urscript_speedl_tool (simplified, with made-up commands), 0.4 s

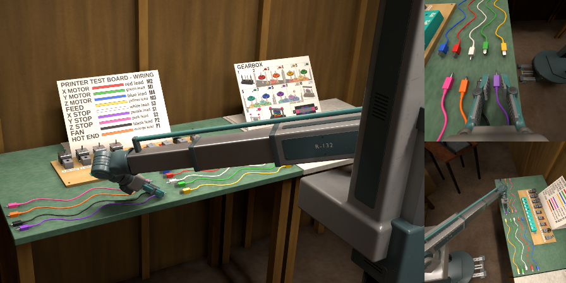R -148 869 1575, 67 60 43, 53 1 -85, 24. Base. Camera 1691, 2 40 92, 100 -4 0

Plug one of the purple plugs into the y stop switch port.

speedl(in_tool([0.000, 0.000, 0.000, 0.00, 0.00, 0.00]), a=5)
rq_move(255)
set_base([0.000, 0.000, 0.000])
